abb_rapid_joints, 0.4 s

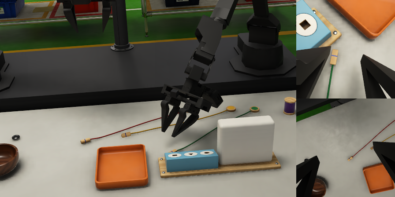R joints 59 24 54 2 105 64, 286 -72 273, -6 -2 -100, 7 100 -3, 66. L joints 36 28 99 28 19 134, 487 116 59, 38 -47 -79, -84 -54 -8, 38. Camera 1453 32 631, -90 3 -44, 6 100 -5
T_ROB_R: MoveAbsJ [59.5,23.7,53.8,2.4,105.3,64.1], vmax, fine, tool0;
T_ROB_R: g_MoveTo 66.0;
T_ROB_L: MoveAbsJ [36.4,27.6,98.7,28.1,19.1,134.0], vmax, fine, tool0;
T_ROB_L: g_MoveTo 37.8;

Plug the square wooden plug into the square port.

T_ROB_L: MoveAbsJ [34.7,28.6,98.7,31.7,19.1,130.7], vmax, fine, tool0;
T_ROB_L: g_MoveTo 25.0;
